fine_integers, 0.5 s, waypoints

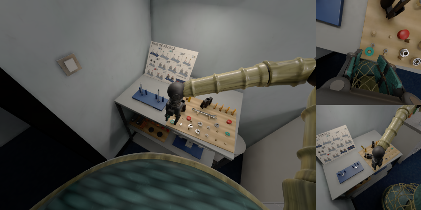R 537 32 74, -1 -1 -100, -27 -96 1, 44. Camera 125 18 683, 62 16 -76, 25 -97 0
53698,3178,7372,31011,-4311,-91,4387

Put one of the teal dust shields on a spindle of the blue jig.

53773,3266,3602,31020,-4325,4,4387
